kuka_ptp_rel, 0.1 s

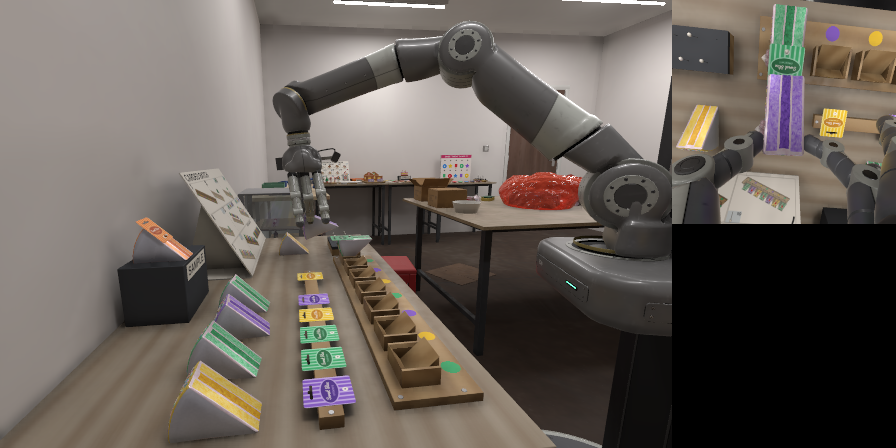R joints 20 41 13 65 -40 96 -147, 686 -157 932, -9 -3 -100, -35 94 0, 41, tips 0 -34 175, 30 107 170, 0 31 178, -30 107 170. Torso joints 619. Base. Camera 453 682 1071, 18 -96 -19, -98 -18 -1

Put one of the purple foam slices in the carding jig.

PTP_REL {A1 -1.57, A2 -0.98, A3 -0.92, A4 1.97, A5 -2.42, A6 3.47, A7 -0.11}
GRIP(25.6)
